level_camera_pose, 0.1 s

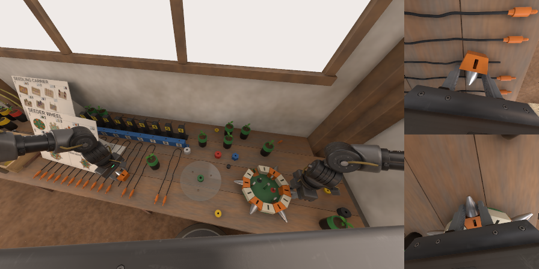R 416 649 194, 0 100 0, -20 0 -98, 29. L -432 674 297, 0 100 0, -41 0 -91, 50. Base. Head -3 50. Camera 1522, 0 77 64, 100 0 0
R604662299500600500480500402029 L392669324500600500459500409050 B500500500 E500500

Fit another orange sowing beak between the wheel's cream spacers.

R604662299500600500480500402027
